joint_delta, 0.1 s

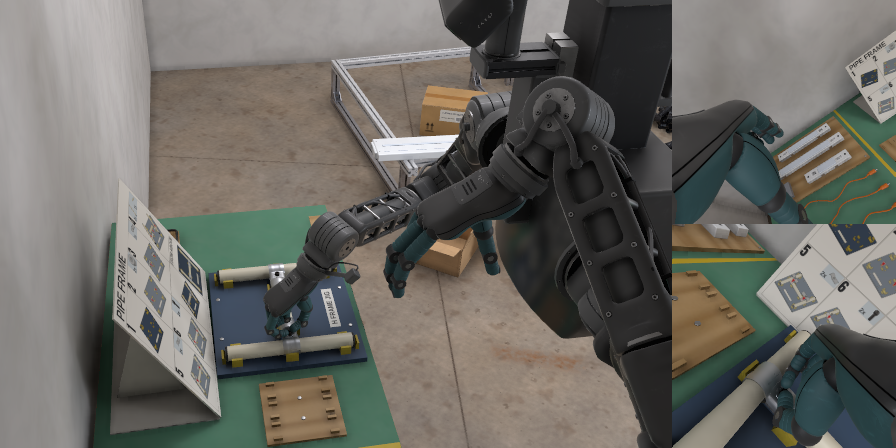R joints -5 40 -22 125 21 -65 22, 426 -201 796, 0 0 -100, 95 31 0, 0, tips 16 36 106, 19 55 108, 7 44 66, -10 42 59. L joints 120 72 -56 135 108 -110 66, 293 246 1296, 0 0 -100, -100 0 0, 96, tips 15 12 123, 21 -106 124, 4 -106 125, -13 -107 122. Torso joints 339. Base. Camera 544 908 1848, -15 -80 -58, -99 17 2

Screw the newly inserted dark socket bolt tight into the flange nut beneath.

R481431500512364427619500t504515493i503486491m500500499r500501499 L500500500500501500500500 B500500500
